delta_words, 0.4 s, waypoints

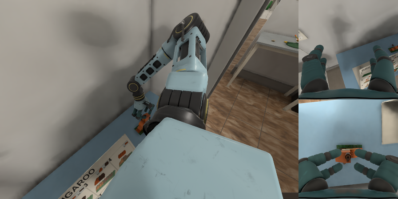R -21 574 353, 22 94 -25, -71 -2 -70, 25, tips 19 -21 109, 19 20 108, -19 21 108, -19 -21 108. L -434 275 -149, -38 58 72, 88 -1 47, 112, tips 19 66 131, 19 -66 131, -19 -66 131, -19 66 131. Base. Head -67 50. Camera 712, 0 76 64, 100 0 0

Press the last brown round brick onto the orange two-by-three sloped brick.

R left 10 up 21 away 8 tipaway 10 cw 18 tipleft 6 close 1t500500501i500500501m500500501r500500501 L near 1 B500500500 E501500
